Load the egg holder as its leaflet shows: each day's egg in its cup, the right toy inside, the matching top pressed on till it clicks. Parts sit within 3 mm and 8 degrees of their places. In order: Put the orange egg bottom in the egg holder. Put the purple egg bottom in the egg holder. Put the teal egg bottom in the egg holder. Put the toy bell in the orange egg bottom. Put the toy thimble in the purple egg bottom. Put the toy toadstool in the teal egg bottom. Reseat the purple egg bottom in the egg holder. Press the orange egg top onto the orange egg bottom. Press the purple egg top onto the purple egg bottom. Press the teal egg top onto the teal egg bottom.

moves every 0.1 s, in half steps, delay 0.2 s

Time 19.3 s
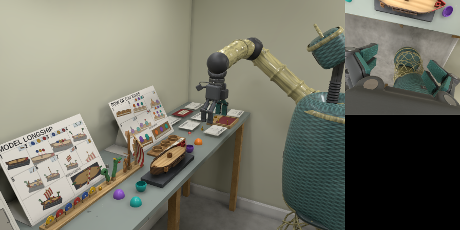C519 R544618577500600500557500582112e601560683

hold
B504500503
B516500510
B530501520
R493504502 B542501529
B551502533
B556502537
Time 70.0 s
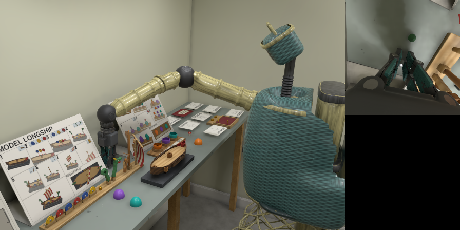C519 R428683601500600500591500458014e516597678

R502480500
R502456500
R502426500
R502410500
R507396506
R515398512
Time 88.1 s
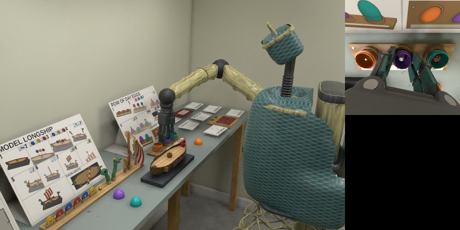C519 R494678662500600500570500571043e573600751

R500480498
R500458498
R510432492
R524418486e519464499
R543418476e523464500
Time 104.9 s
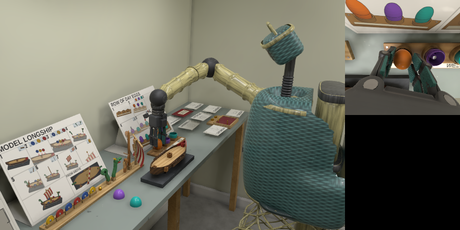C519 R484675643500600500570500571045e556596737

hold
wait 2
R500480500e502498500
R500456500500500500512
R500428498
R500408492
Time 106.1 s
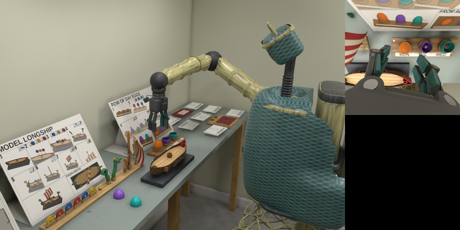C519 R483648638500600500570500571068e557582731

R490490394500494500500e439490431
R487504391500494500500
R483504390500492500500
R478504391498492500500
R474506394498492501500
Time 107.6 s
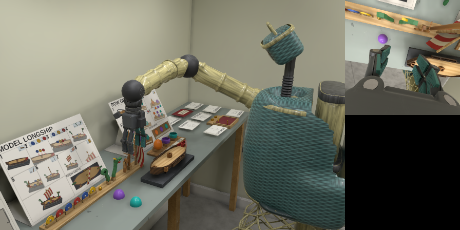C519 R460644555501600501553499585068e517583657

R461582451
R475592469
R486586484500500502500
R491570494
R496550499
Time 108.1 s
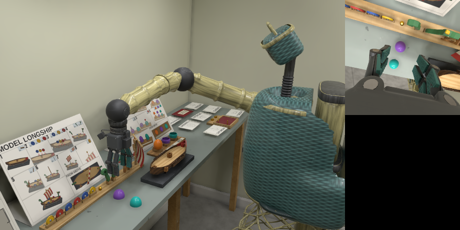C519 R450663540501600500549500587068e511597643

R500530500
R502518500
R500512502
R500506502
hold
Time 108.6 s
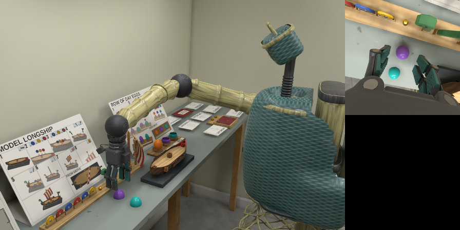C519 R449673539500600500549500587068e510601643

hold
hold
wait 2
R498516500500500500490
R498536500
R498548500
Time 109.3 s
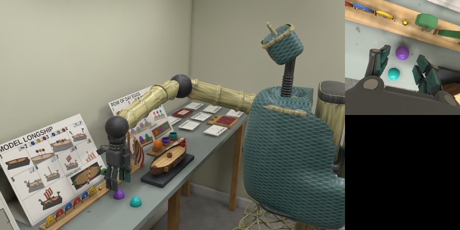C519 R449674539500600500549500587068e510602643

R500544500e495516495
R502534500
R500518500
R500506500
hold
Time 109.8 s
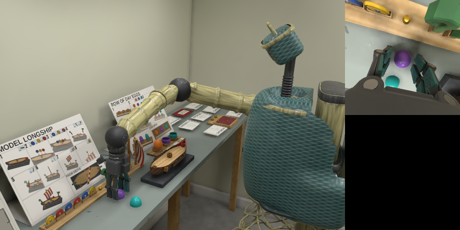C519 R449685539500600500549500587058e509606642

R500500500500500500480
R500500500
hold
hold
hold
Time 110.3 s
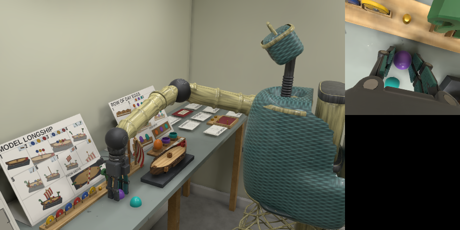C519 R449685539500600500549500587041e509606642

hold
R500480500
R500458500
R501430502
R505410505
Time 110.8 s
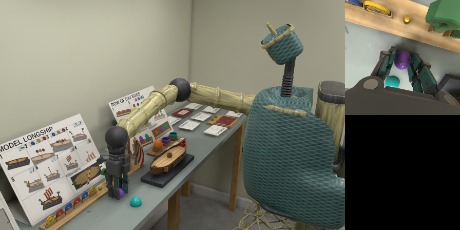C519 R449681539500600500549500587041e509604642

R508398510
R514398518
R523402533500502500500
R532412545
R542430562500504498500
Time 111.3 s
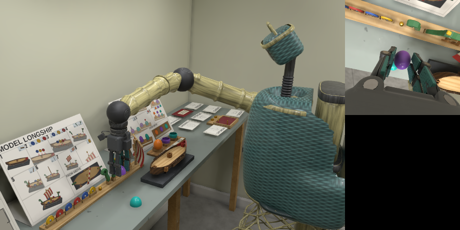C519 R452655544499600500550501587041e513590648

R550452577500506498500e530454584
R556474587500508498500
R560488590500508498500
R555496591500506498500
R552498596501506496500
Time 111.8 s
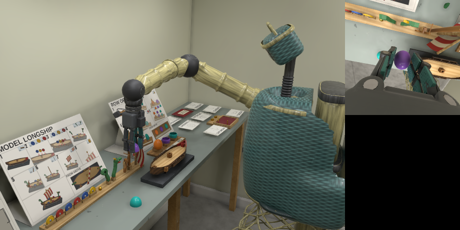C519 R465643564499600500555501584041e521579672

R551500598501506496500
R549500599500506498500
R544500600500506498500
R541500599500506498500
R536500600502506499500
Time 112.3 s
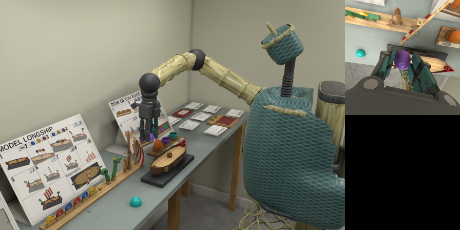C519 R478642591499600499559501581041e533577699

R536498602502506499500
R533498604500506498500
R528500606500506498500
R524500607500506498500
R523498605502508499500
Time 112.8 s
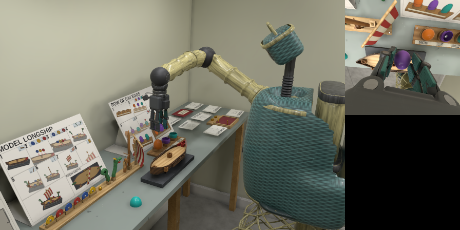C519 R487642619499600500564501577041e550578722

R521498604502508499500
R518502606500506498500
R514514605500506498500
R512530598502506500500
R511556579502506500500e545544549
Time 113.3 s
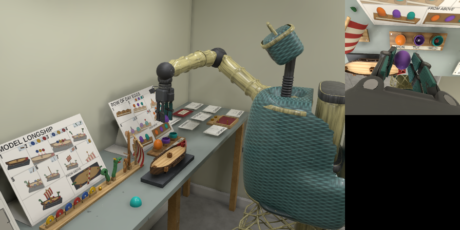C519 R492642648500600500568500573041e568583741

R508578556
R504578532
R502562515
R501542504
R500528500
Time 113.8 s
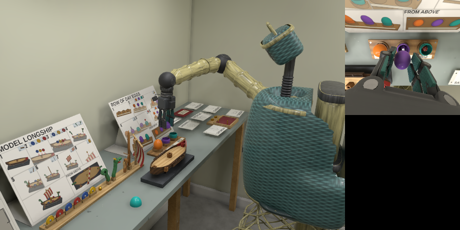C519 R493660662500600500570500571041e575593750

R500518498
R500510498
hold
hold
hold
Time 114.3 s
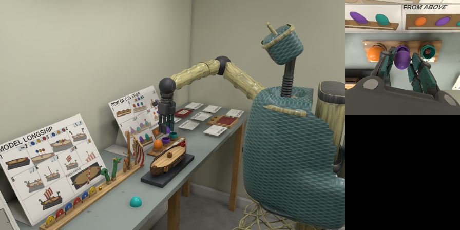C519 R493664662500600500570500571041e575595750

hold
hold
R500500500
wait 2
R498514500
R498530500500500500504
R500538500
R500536500
R500530500
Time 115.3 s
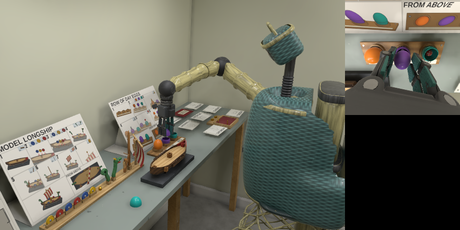C519 R493670662500600500570500571041e574597751

R500526500
R500520500
R500516500500500500490e497516503
R500520500
R500524500
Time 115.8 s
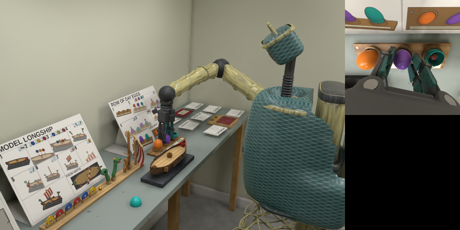C519 R493675662500600500570500571044e573600751

hold
hold
R500514502
R500506502
R500500500
R500496500
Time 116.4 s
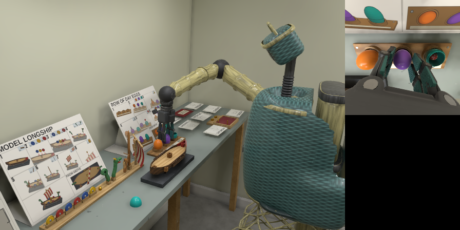C519 R493675662500600500570500571044e573600751

R500494500
R500492500
hold
hold
hold
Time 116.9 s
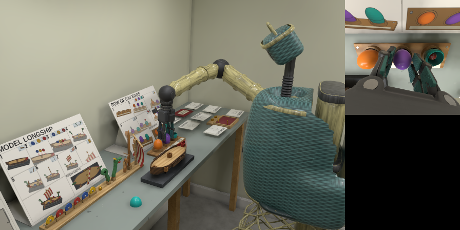C519 R493674662500600500570500571044e573600751

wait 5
R499504498
R499508498500500500512
R499506498
hold
hold
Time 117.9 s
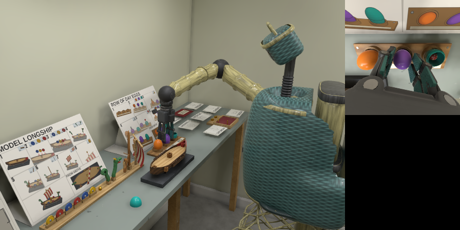C519 R493675662500600500570500571057e573600751

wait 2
R500480500
R500458498500500500512
R499430496
R498412491
R496400476e496458483
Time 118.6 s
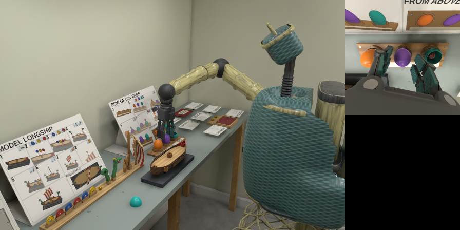C519 R493667661500600500570500571069e574596750

R492404459
R485420436
R482438417
R479464404
R479482398
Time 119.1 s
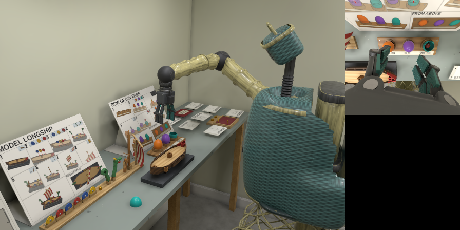C519 R491645651500600500570500571069e567583741

R480494394
R478500393
R477504395
R478506393e435494425
R478504393e437498424
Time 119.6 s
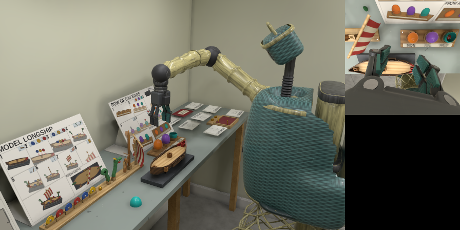C519 R485641622500600501570499571069e549576721

R478504393
R478504393
R480504394
R479504396
R477504395
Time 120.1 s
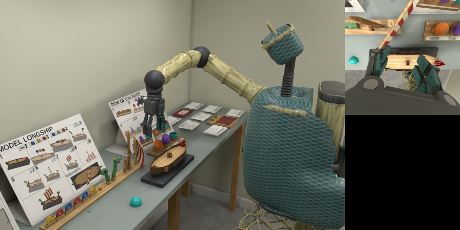C519 R480642593500600501570499571069e533575697

R477504395
R478504393
R477502395
R477504395
R477510395
